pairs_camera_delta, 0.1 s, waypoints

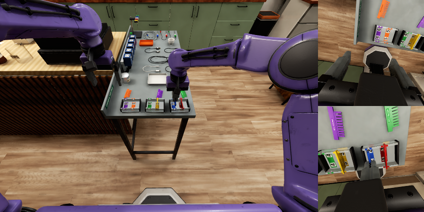R 81 -40 642, 0 63 78, 100 -4 3, 3. L -210 -99 520, 0 62 78, 100 -1 0, 94. Camera 551, 0 -62 -78

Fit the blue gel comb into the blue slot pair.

R: position x=-1 y=+0 z=+0 rotation rx=+0.0 ry=+0.0 rz=+0.0 grip=-3 | L: position x=+0 y=+0 z=+0
